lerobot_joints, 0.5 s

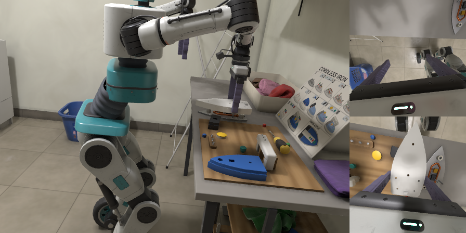R joints 111 22 -116 99 -72 71 79, 449 -85 95, 0 -1 -100, 18 98 -1, 111. L joints 111 85 -84 128 -71 109 -133, 300 355 211, 0 0 -100, 0 -100 0, 128. Torso joints 301. Base. Camera 24 -1151 451, 16 92 -36, 99 -14 10
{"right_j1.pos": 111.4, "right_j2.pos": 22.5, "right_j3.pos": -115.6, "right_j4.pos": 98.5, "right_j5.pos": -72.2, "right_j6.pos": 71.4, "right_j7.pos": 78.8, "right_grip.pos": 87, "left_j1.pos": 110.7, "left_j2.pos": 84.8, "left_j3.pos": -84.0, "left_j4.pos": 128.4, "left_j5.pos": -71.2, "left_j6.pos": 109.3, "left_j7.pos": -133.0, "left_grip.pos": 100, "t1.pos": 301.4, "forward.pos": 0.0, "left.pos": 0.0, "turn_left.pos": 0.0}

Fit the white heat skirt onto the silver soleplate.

{"right_j1.pos": 108.9, "right_j2.pos": 13.8, "right_j3.pos": -113.5, "right_j4.pos": 88.9, "right_j5.pos": -70.5, "right_j6.pos": 72.8, "right_j7.pos": 78.8, "right_grip.pos": 79, "left_j1.pos": 110.7, "left_j2.pos": 84.8, "left_j3.pos": -84.0, "left_j4.pos": 128.5, "left_j5.pos": -71.2, "left_j6.pos": 109.3, "left_j7.pos": -133.0, "left_grip.pos": 100, "t1.pos": 301.4, "forward.pos": 0.0, "left.pos": 0.0, "turn_left.pos": 0.0}
